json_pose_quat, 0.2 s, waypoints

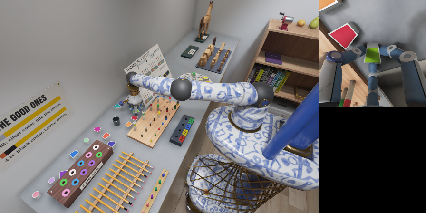R 664 97 22, 0 1 -100, 60 -80 0, 30, tips 0 -23 147, 19 11 147, -20 12 147. Base. Camera 178 704 822, 33 -63 -70, -88 -47 2
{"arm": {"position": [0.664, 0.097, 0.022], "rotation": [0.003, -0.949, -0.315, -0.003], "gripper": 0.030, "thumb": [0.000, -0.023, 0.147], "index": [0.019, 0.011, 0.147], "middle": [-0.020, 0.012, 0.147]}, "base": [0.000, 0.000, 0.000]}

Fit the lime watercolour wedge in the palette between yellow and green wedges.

{"arm": {"position": [0.664, 0.097, 0.025], "rotation": [0.003, -0.950, -0.313, -0.005], "gripper": 0.013, "thumb": [0.000, -0.016, 0.144], "index": [0.010, 0.006, 0.143], "middle": [-0.011, 0.007, 0.143]}, "base": [0.001, -0.001, 0.000]}
